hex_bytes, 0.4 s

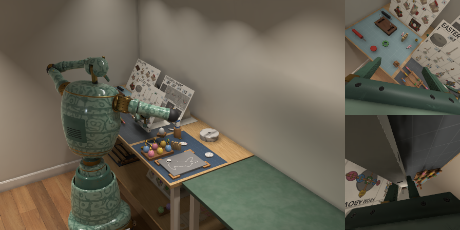R -258 1312 2660, -39 66 64, -86 -1 -51, 23. L -548 1057 2870, 31 78 54, 88 -2 -48, 110. Base. Camera 1368, 0 43 90, 100 0 0

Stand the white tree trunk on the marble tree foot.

5006B14AD96F84EA9AFF5800800800800800800000800800800
